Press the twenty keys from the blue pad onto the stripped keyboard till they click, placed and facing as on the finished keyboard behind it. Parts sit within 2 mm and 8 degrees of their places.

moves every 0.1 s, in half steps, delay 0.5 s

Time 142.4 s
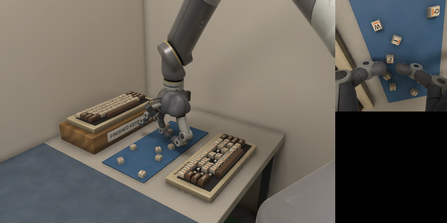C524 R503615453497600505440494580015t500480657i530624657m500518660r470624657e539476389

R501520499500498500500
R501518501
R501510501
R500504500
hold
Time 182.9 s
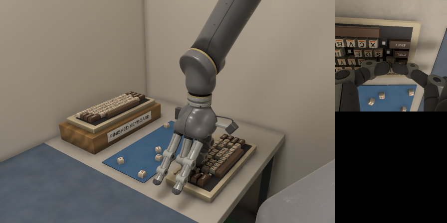C524 R517613412496600496440494420003t500486657i530625657m500511660r470619662e563461382

R501536499t500499501
R501534499r500504497
R501532499i500499501
hold
hold
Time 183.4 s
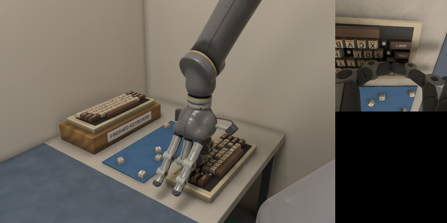C524 R517614412496600496440494420000t500489657i530625657m500508659r470619662e563462383

R501496499m500498503r500502498
R497466500t500496504i500501499m500502503r500503497
R475460509497502500500t500493501i500502498m500508501r500504496
R448468519500506500500t500493500m500509500
R414488534500510500500i500503497
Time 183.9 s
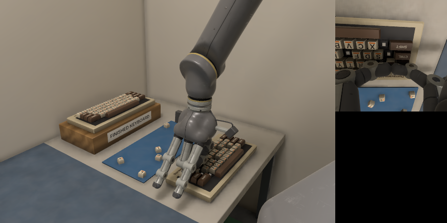C524 R517615412496600497440495420000t500488654i530623659m500509657r470620661e562463383

R392498543500514500500r500503497
R384500546500516500500
R382502548500514500500
R382520548500514500500r500503497
R388538545501514501500r500503497
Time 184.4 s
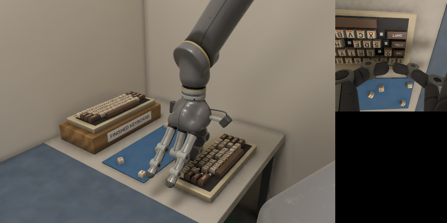C524 R512608414496600496438494422009t500483657i530622659m500514660r470620661e562461381

R409540537501512501500r500506494
R435530527501508501500r500507494
R468516513
Rr500504497
Rr500503497
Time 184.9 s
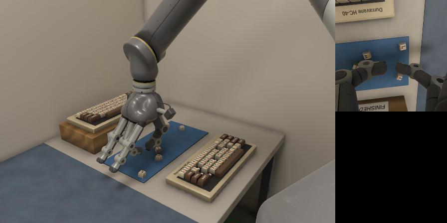C524 R480610427496600495428494431014t500480657i530622659m500518660r470619662e544474390

R503500500501500501500
hold
hold
R500496500
R500494500500502500500
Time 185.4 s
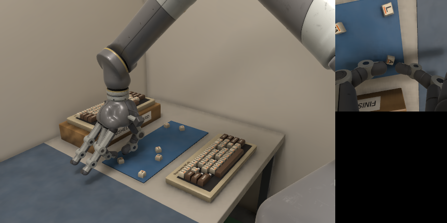C524 R465617433496600495424494436015t500480657i530622659m500518660r470623658e533486394

R499496501500512500500
R499498501500522500500
R500502500500528500500
R501506499500526500500
R500504500500516500500
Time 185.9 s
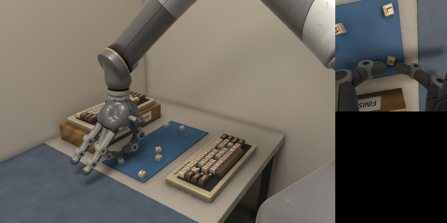C524 R465616433495600496424494436015t500480657i530622659m500518660r470625657e533486394

hold
hold
hold
R501510499
R501518499
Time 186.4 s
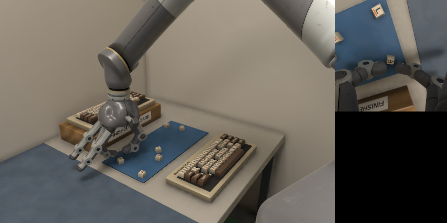C524 R465616433495600497413494452015t500480657i530622659m500518660r470625657e532485392

R501518499
R500510500
hold
hold
hold
Rt500505500i500502498m500495500
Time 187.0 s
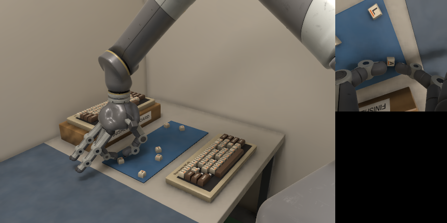C524 R465619433495600497412494454015t500480657i530622659m500518660r470625657e531486393

hold
Rm500495500
Rt500504500i500503497m500495500
Rt500500499i500502498m500497498r500498502
Ri500500499r500494505
R500500500i500499501r500493506
R500494500i500499501r500493506
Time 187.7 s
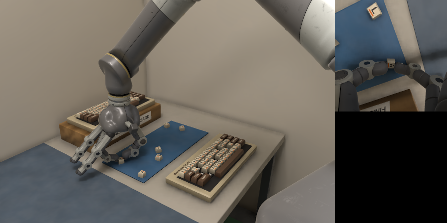C524 R465620433495600497412494454009t500483657i530622660m500515660r470625657e531486393

R500490500t500502500m500497499r500493505
R500486500
R500484500
R500482500t500502499i500499500r500498501
R513472495500508500500
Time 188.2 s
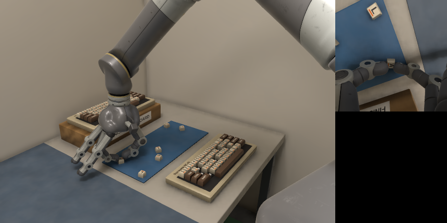C524 R465620433495600497412494454009t500482658i530618663m500514660r470620661e531486393

R535454487500520500500
R562454476500534500500i500495503
R587476467500548500500
R598494461499556501500
R602500460499558501500
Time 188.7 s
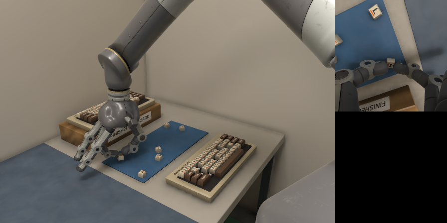C524 R465616433495600497412494453008t500483658i530618663m500514660r470613666e532484392

R604500458500556500500
R602500460499556499500
R602500460499558499500
R602500460500558500500
R590504464500550500500
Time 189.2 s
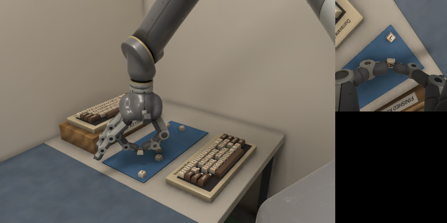C524 R483608426493600500401493488008t500483658i530612666m500514660r470612667e542468383

R569510472499538499500
R544512484499524499500
R517506494499510499500
hold
hold
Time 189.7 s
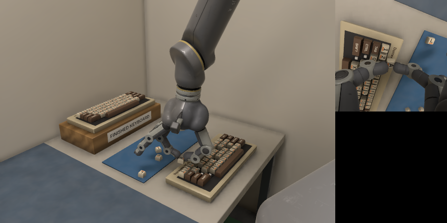C524 R512608415493600504410492543008t500483658i530612666m500514660r470612667e551456370

R500500500
R500508500
R500518500
R500522500
R500516500
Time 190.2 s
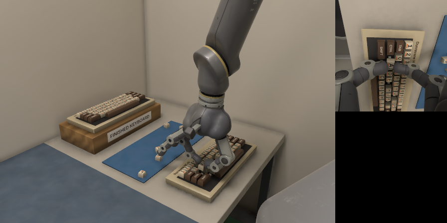C524 R522610411494600505421492560008t500483658i530612666m500514660r470612667e553454368

R500508500
hold
hold
Rm500498499
Rt500501500m500499500
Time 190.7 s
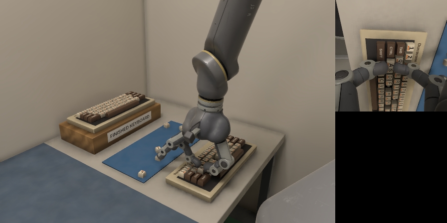C524 R522613411494600504420493560008t500483658i530612666m500514660r470612667e552456371

Rt500499500m500501500
R499496501t500498500m500502500
R499492501499500499500
Rt500499500i500504497r500504497
R500498500i500508494r500508494
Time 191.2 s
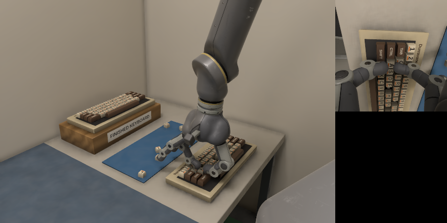C524 R522614411494600505420493560008t500483658i530612666m500514661r470612667e551457371

Ri500509494r500509493
Ri500507495m500500499r500507495
Rt500504500i500506495m500495499r500507495
Rt500505500i500503497
Rm500495500
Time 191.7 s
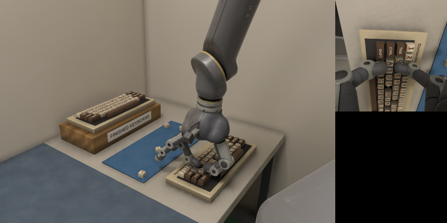C524 R522613411495600504420494560012t500481658i530612666m500516661r470612666e551456371

Rt500504500m500495500
Rt500504500m500495500
hold
Rt500504500
R500510500t500500499i500499501r500499501
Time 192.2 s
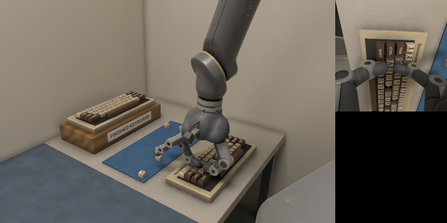C524 R522613411495600504420494560006t500484658i530624658m500513660r470625657e551456371

R500520500i500498502m500498499r500498502
R500528500i500497503
R500536500t500500501r500498502
R500534500i500498502
hold
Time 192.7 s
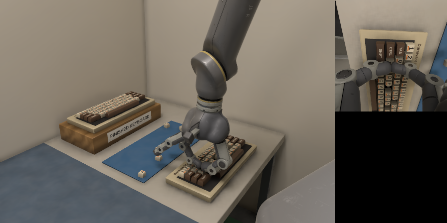C524 R522613411495600504420493560000t500488658i530624657m500509661r470625657e551456371

Ri500499501
hold
R499526499i500500499
R499496499t500498504i500501499m500501503
R494466500t500494504i500503497m500506503r500501499
R475460503500496500500t500492502i500504497m500509501r500502498
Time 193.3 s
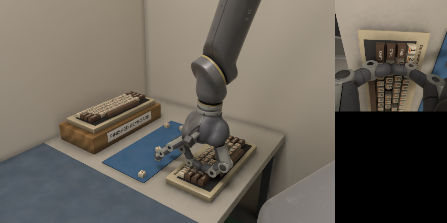C524 R522615411495600504420493560000t500488654i530621660m500508657r470622659e550458373

R448470505500494500500
R413488513500490500500r500503497
R389500518500486500500m500502500
R382520517500486500500
R386536515500486500500r500504496
R407540513500488500500
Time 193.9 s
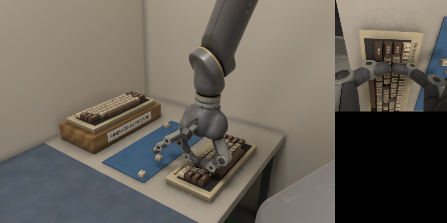C524 R520610411495600504419494559006t500484657i530623658m500513660r470622659e552455368

R434532511501492501500
R468516505
R492502500501498501500
hold
hold
